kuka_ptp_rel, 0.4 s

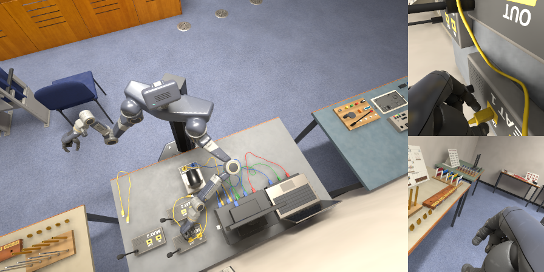R joints 53 53 -3 121 20 -113 22, 412 -471 314, 47 -2 -88, 61 -72 34, 18, tips 15 24 124, 15 70 126, 6 44 74, -10 40 66, -21 39 59. L joints 63 72 -98 82 38 -28 -31, 647 356 63, 61 53 -58, -58 81 12, 9, tips 16 -32 124, 15 -66 126, 7 -45 63, -10 -43 56, -22 -42 51. Torso joints 550. Base. Camera 595 429 1477, -40 -14 -90, -32 95 0

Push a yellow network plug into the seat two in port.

R: GRIP(18.0)
L: PTP_REL {A1 2.13, A2 1.91, A3 2.01, A4 7.55, A5 -0.30, A6 -5.87, A7 2.10}
L: GRIP(15.3)
L: SET_thumb({thumb_x -1.1, thumb_y 0.9, thumb_z 0.1})
L: SET_index({index_x 0.1, index_y 1.8, index_z -0.2})
L: SET_middle({middle_x 0.0, middle_y 1.1, middle_z 8.1})
L: SET_ring({ring_x 0.0, ring_y 1.3, ring_z 4.3})
L: SET_little({little_x 0.3, little_y 1.7, little_z 6.6})
